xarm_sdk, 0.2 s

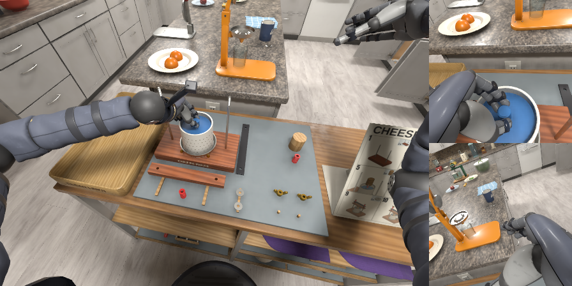R 587 -272 439, 44 69 -58, 85 -53 0, 96, tips 15 -12 123, 21 106 124, 4 106 125, -13 107 122, -28 104 102. L 567 84 172, 13 -46 -88, -97 -26 -1, 14, tips 14 -31 124, 24 -60 126, 6 -60 125, -10 -43 56, -22 -42 51. Base. Head 2 51. Camera 127 3 599, 63 2 -77, 4 -100 0
right.set_servo_cartesian([587.3, -271.7, 439.4, 179.8, -54.8, 57.8])
right.set_gripper_position(850)
right.move_thumb(14.9, -12.1, 123.1)
right.move_index(21.1, 105.7, 124.2)
right.move_middle(4.0, 106.3, 125.3)
right.move_ring(-12.5, 106.7, 121.6)
right.move_little(-28.1, 104.4, 102.2)
left.set_servo_cartesian([567.3, 84.1, 172.4, -179.3, -28.9, -75.3])
left.set_gripper_position(125)
left.move_thumb(14.3, -31.0, 124.2)
left.move_index(23.6, -60.1, 125.7)
left.move_middle(5.5, -60.2, 125.1)
left.move_ring(-10.4, -43.0, 55.8)
left.move_little(-21.9, -41.5, 50.8)
base.move(0.0, 0.0, 0.0)
head.move(2.2, 50.6)

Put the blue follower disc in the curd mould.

right.set_servo_cartesian([587.1, -272.0, 439.5, 179.8, -54.8, 57.8])
right.move_thumb(14.9, -12.0, 123.1)
left.set_servo_cartesian([567.4, 84.1, 164.3, -179.5, -28.9, -75.2])
left.set_gripper_position(0)
left.move_thumb(17.0, -52.2, 116.5)
left.move_index(22.0, -47.4, 121.9)
left.move_middle(5.3, -50.7, 121.1)
left.move_ring(-10.6, -43.3, 55.6)
left.move_little(-21.5, -41.5, 50.7)
head.move(2.3, 50.6)
